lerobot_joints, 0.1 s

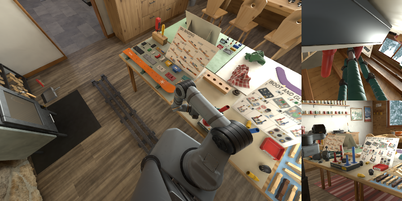R joints 8 -69 94 97 -88 106 -85, 474 -48 120, 42 -90 7, 48 16 -86, 36. Torso joints 813. Base. Camera -10 204 825, 35 25 -90, 58 -81 0
{"j1.pos": 7.6, "j2.pos": -68.8, "j3.pos": 94.2, "j4.pos": 96.7, "j5.pos": -87.5, "j6.pos": 106.2, "j7.pos": -84.9, "grip.pos": 28, "t1.pos": 812.7, "forward.pos": 0.0, "left.pos": 0.0, "turn_left.pos": 0.0}

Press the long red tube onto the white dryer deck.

{"j1.pos": 7.7, "j2.pos": -69.1, "j3.pos": 93.7, "j4.pos": 97.1, "j5.pos": -87.3, "j6.pos": 105.7, "j7.pos": -84.8, "grip.pos": 16, "t1.pos": 813.2, "forward.pos": 0.0, "left.pos": 0.2, "turn_left.pos": 0.0}
